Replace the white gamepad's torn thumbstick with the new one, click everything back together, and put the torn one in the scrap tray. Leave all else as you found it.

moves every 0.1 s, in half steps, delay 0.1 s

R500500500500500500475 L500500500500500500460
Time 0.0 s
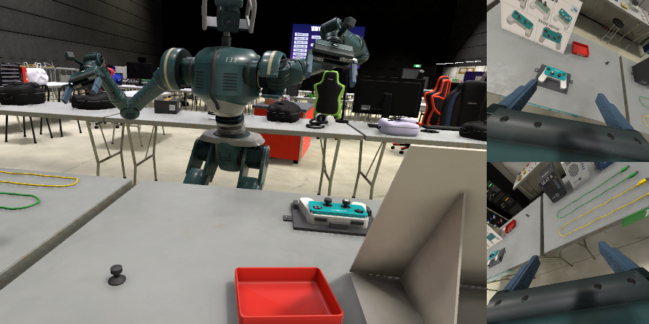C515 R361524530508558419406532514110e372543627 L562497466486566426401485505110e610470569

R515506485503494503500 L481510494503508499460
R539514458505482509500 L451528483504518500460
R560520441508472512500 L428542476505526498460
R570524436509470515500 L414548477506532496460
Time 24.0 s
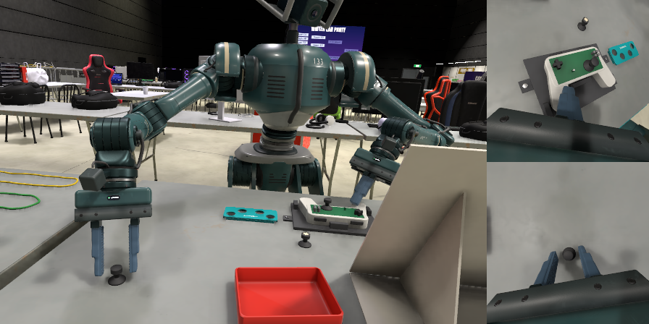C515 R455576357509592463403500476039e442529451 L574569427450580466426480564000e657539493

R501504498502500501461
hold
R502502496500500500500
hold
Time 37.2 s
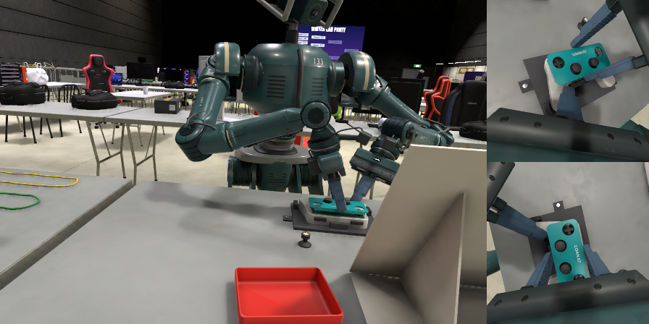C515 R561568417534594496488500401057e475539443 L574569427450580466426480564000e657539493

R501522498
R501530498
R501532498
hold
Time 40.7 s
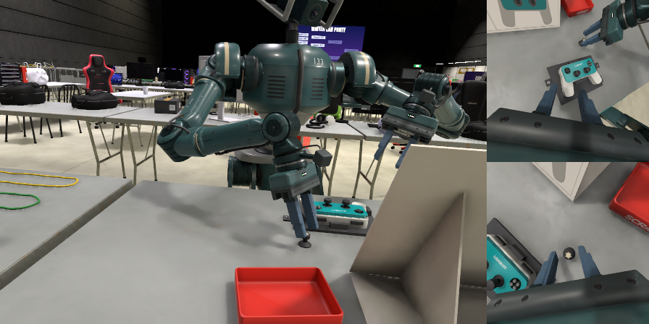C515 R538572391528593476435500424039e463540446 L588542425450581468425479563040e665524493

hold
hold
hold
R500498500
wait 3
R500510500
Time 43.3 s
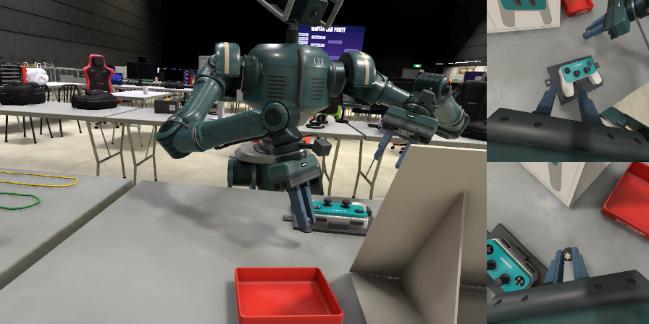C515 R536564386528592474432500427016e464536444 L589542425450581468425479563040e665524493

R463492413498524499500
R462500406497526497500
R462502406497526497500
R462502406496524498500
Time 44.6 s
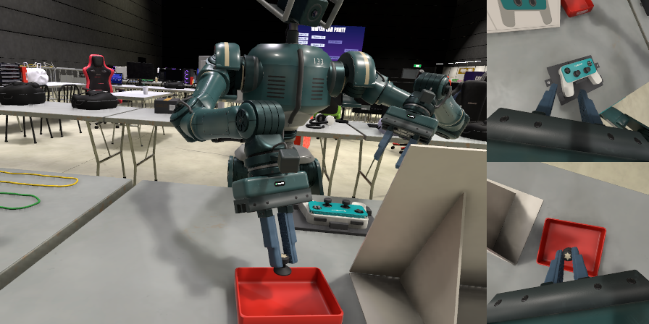C515 R520564349519591463411500454016e474525435 L589542425450581468425479563040e665524493

R499544502
R499536502
R499528502
R499522502501500498519
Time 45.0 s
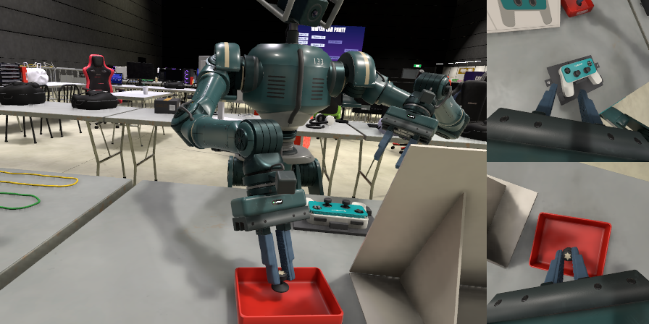C515 R519573350519591463411500454016e474528437 L589542425450581468425479563040e665524493

R500512500
R500506500
hold
hold
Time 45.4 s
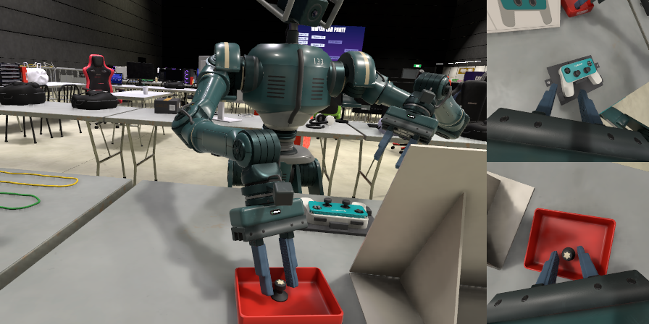C515 R519575350520591463411501454035e475528437 L589542425450581468425479563040e665524493

hold
R498470499e501496498
R499440502
R499424513
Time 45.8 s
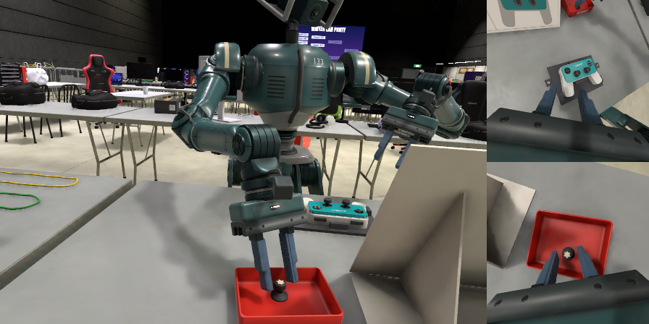C515 R519569350520591463411501454035e474527437 L588542425450581468425479563040e665524493

R492422525501500503515
R488424545505500504500
R486430559507500503500
R487444557506500502500
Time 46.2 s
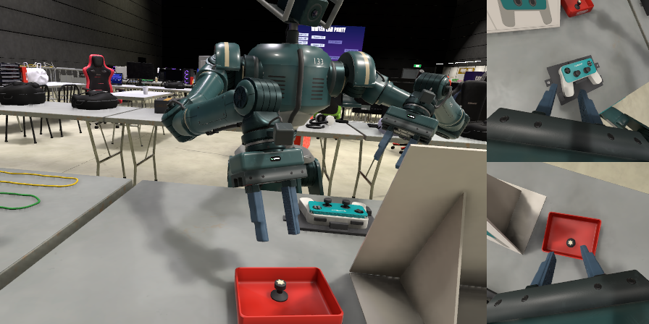C515 R517552359518592465411500455050e466524437 L589543425450581468425479563040e665524493

R490458544506500502500
R494478524
hold
hold
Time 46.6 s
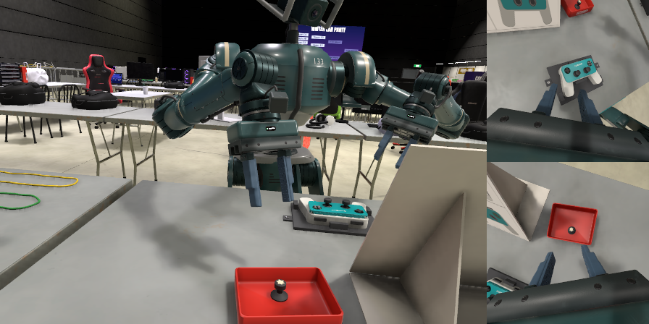C515 R516546365517593467411500455050e463523437 L589543425450581468425479563040e665524493

hold
hold
hold
hold
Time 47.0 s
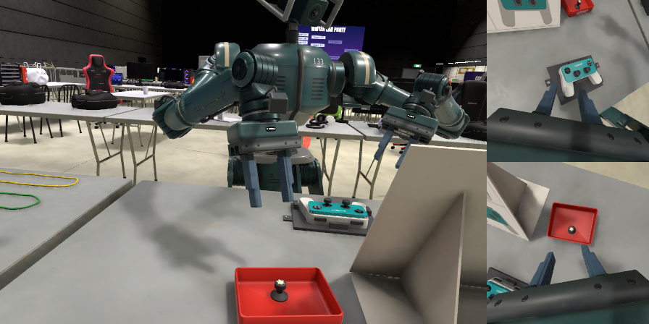C515 R516547365517593467411500455050e463523437 L589543425450581468425479563040e665524493

hold
hold
hold
hold
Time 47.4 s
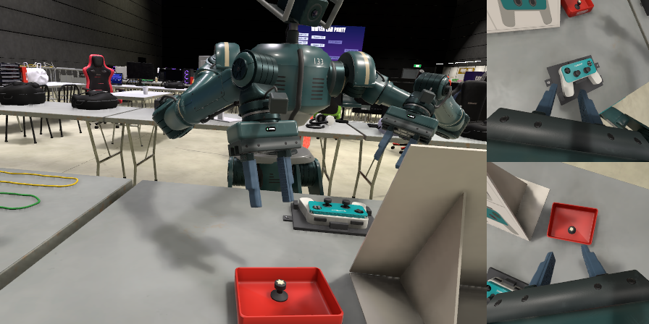C515 R516547365517593467411500455050e463523437 L589542425450581468425479563040e665524493

done
